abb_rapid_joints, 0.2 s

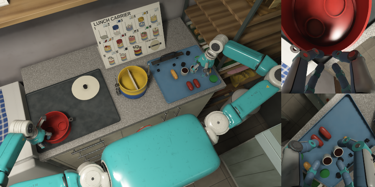R joints 100 103 -97 115 118 -78 24, 362 -405 162, 0 23 -97, 100 6 1, 54, tips 0 -34 123, 34 0 123, 0 34 123, -34 0 123. L joints 112 108 -124 119 -80 70 -64, 333 479 83, 1 -2 -100, 2 -100 2, 27, tips 0 20 123, 20 0 123, 0 -21 123, -21 0 123. Torso joints 467. Base. Camera -93 126 1156, 40 -17 -90, -38 -93 0
T_ROB_R: MoveAbsJ [100.4,102.9,-96.5,115.2,118.4,-77.5,23.8], vmax, fine, tool0;
T_ROB_R: g_MoveTo 54.2;
T_ROB_R: Set_thumb [0.0,-33.7,122.9];
T_ROB_R: Set_index [33.7,0.0,123.0];
T_ROB_R: Set_middle [0.0,33.8,123.1];
T_ROB_R: Set_ring [-33.8,0.0,122.9];
T_ROB_L: MoveAbsJ [112.5,107.6,-124.3,118.8,-79.6,69.9,-63.7], vmax, fine, tool0;
T_ROB_L: g_MoveTo 27.4;
T_ROB_L: Set_thumb [0.0,20.3,122.7];
T_ROB_L: Set_index [20.1,0.0,122.7];
T_ROB_L: Set_middle [0.0,-20.5,122.7];
T_ROB_L: Set_ring [-20.6,0.0,122.8];
Set_torso [467.1];
Set_base [0.0,0.0,0.0];

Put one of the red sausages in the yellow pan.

T_ROB_R: MoveAbsJ [94.2,104.2,-99.2,115.5,115.9,-70.8,21.7], vmax, fine, tool0;
T_ROB_R: Set_thumb [0.0,-33.8,122.9];
T_ROB_R: Set_index [34.2,0.0,122.9];
T_ROB_R: Set_middle [0.0,34.3,123.0];
T_ROB_R: Set_ring [-34.0,0.0,122.9];
T_ROB_L: Set_thumb [0.0,20.1,122.6];
T_ROB_L: Set_index [20.6,0.0,122.7];
T_ROB_L: Set_middle [0.0,-20.3,122.6];
T_ROB_L: Set_ring [-20.8,0.0,122.8];
